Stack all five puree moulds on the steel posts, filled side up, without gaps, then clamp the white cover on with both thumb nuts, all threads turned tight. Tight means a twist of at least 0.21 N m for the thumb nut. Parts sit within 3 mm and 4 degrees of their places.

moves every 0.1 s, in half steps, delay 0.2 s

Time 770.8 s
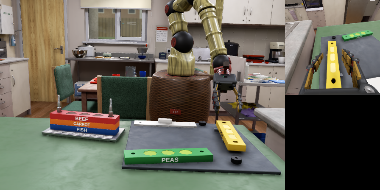C511 R586559493489555417401500514070e570436607

hold
R497496503
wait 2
R498498501
hold
Re521458438
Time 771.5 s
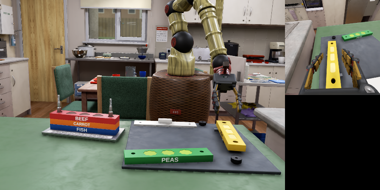C511 R586559493489555417401500514070e570436607

hold
hold
R501518504500498500500
R502542506
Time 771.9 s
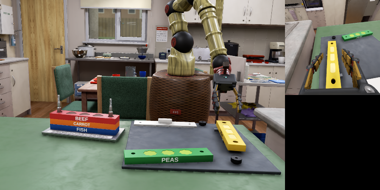C511 R586559493489555417401500514070e570436607

R502566506
R503572503498500501500
R501562502
R499544504
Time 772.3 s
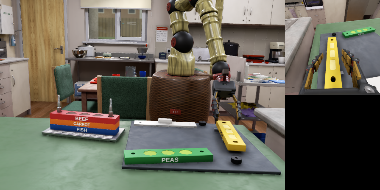C511 R586569493489555417401500513070e572439601

R499518504
hold
hold
R498496501500498500474
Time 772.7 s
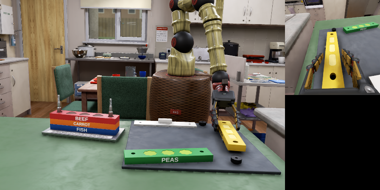C511 R586577494489555417401500513070e576445594

hold
R498496501500500500500
R499496502
hold
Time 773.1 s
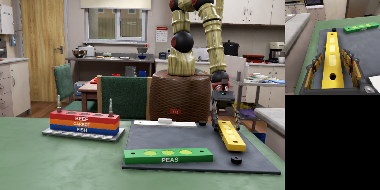C511 R586577494490555417401500512070e576445593

hold
hold
hold
hold
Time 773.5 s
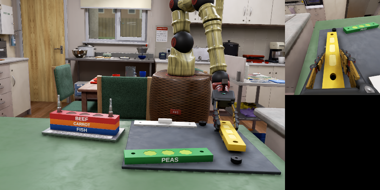C511 R586577494490555417401500513055e576445593

hold
hold
hold
R499474502
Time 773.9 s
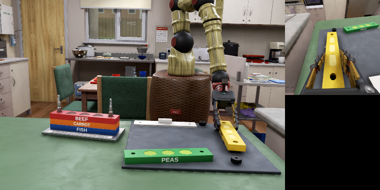C511 R586577494490555417401500513055e576445593

R492448502500502500500
R477416500500508500500
R453402503498516501500
R421408502498528501500
R394426502498538501500
